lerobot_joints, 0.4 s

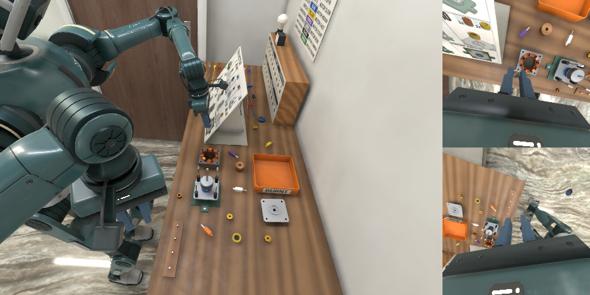R joints 125 66 -97 114 -66 107 111, 364 -298 325, 1 0 -100, -87 -50 -1, 19. L joints 104 45 -105 116 -95 77 72, 451 163 162, 23 0 -97, 1 -100 1, 14. Torso joints 430. Base. Camera 488 -463 687, 3 69 -72, 100 3 7
{"right_j1.pos": 125.3, "right_j2.pos": 66.5, "right_j3.pos": -96.7, "right_j4.pos": 114.0, "right_j5.pos": -66.3, "right_j6.pos": 107.1, "right_j7.pos": 110.6, "right_grip.pos": 18, "left_j1.pos": 104.3, "left_j2.pos": 44.9, "left_j3.pos": -104.9, "left_j4.pos": 115.6, "left_j5.pos": -95.4, "left_j6.pos": 76.8, "left_j7.pos": 71.8, "left_grip.pos": 13, "t1.pos": 429.7, "forward.pos": 0.0, "left.pos": 0.0, "turn_left.pos": 0.0}

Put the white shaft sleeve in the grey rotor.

{"right_j1.pos": 125.3, "right_j2.pos": 66.6, "right_j3.pos": -96.7, "right_j4.pos": 114.1, "right_j5.pos": -66.4, "right_j6.pos": 107.0, "right_j7.pos": 110.6, "right_grip.pos": 18, "left_j1.pos": 104.2, "left_j2.pos": 27.6, "left_j3.pos": -101.7, "left_j4.pos": 106.7, "left_j5.pos": -91.7, "left_j6.pos": 77.0, "left_j7.pos": 71.9, "left_grip.pos": 6, "t1.pos": 430.3, "forward.pos": 0.1, "left.pos": 0.2, "turn_left.pos": 0.0}
